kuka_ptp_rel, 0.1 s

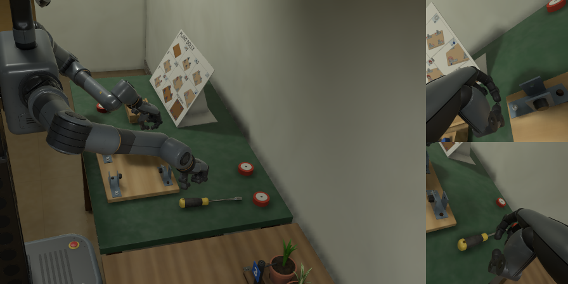R joints 31 108 -56 124 91 -23 0, 493 -371 944, 1 0 -100, 87 49 1, 8, tips 17 29 107, 25 64 109, 6 44 75, -13 40 66. L joints 25 43 -62 121 4 -86 84, 485 94 859, 1 0 -100, -98 -20 -1, 0, tips 17 -34 108, 25 -54 109, 6 -44 64, -14 -43 57. Torso joints 686. Base. Camera 2 -1532 2022, 35 74 -58, 93 -37 9

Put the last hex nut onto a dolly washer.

L: PTP_REL {A1 0.08, A2 -0.65, A3 -0.25, A4 -0.40, A5 -0.44, A6 -0.59, A7 0.62}
